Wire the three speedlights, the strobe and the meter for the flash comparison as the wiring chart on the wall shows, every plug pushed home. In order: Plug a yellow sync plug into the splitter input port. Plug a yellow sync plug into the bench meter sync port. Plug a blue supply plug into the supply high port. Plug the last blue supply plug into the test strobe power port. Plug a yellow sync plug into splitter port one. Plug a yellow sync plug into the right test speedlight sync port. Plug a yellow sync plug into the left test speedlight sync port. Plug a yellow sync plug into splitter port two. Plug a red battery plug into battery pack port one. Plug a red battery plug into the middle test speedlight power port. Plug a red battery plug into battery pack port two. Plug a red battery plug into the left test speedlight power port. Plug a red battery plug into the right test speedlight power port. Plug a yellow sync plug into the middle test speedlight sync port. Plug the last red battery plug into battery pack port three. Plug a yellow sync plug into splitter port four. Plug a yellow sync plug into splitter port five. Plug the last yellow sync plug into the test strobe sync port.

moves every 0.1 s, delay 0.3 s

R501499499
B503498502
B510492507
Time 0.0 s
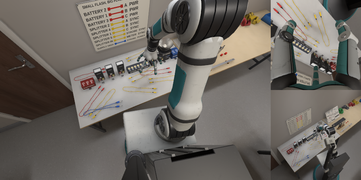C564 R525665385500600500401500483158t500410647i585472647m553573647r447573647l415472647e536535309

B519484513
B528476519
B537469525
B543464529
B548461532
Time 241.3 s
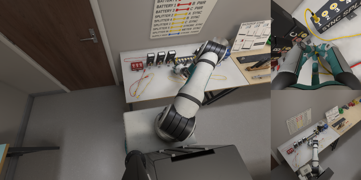C564 R601732430487564576508577436008t500490641i510497641m509508642r491508642l491497641e586598345

R496499507m477477472
hold
hold
hold
hold
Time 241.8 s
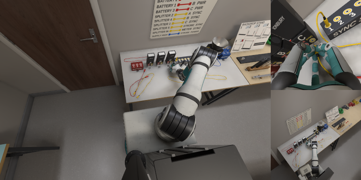C564 R596734437487550586508587451008t500490641i510497641m509508642r491508642l491497641e584609348

hold
hold
Rt500517487r523477473l526511476
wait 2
R499500503501500501500
R499500506i474510476m476477471
R499500506501500500500
R499499504
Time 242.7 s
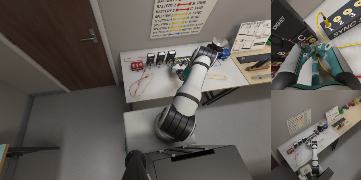C564 R596733437487550586508587451008t500490641i510497641m509508642r491508642l491497641e584609348

R499499503
R499499504
R499499504
R499499504
R499499503
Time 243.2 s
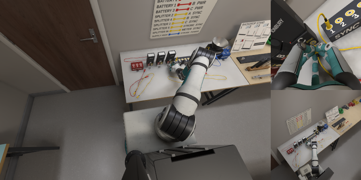C564 R595734440486548586508588452008t500490641i510497641m509509642r491508642l491497641e583611348

Rt500516488m475476470r524477472
hold
hold
R499499505
R499499508
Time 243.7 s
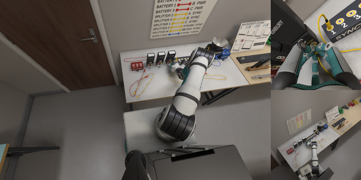C564 R595734441486548586508588452008t500490641i510497641m509509642r491509642l491497641e583611349

R498499510
R498499511t500519486i472509476m479475473r521475474l528509476
R498499513
R498499515
R498499512
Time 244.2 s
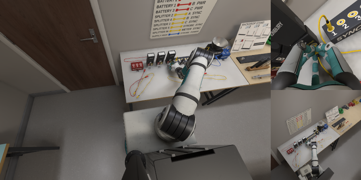C564 R595734443486548586508587452008t500490641i510497641m509509642r491509642l491497641e582612350

R498499511
R499500506
R500500501
R500500499
R500500497
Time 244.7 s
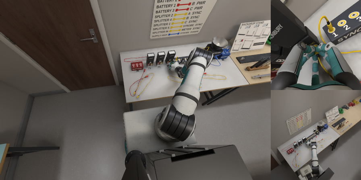C563 R594734445486549586507587452007t500491641i510497641m509509642r491509642l491497641e582612351

hold
Ri472509475r521475473l528510475
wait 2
R500499501
R499499504r521476473
Rt500512491i480507484m483482482r516483482l520507484
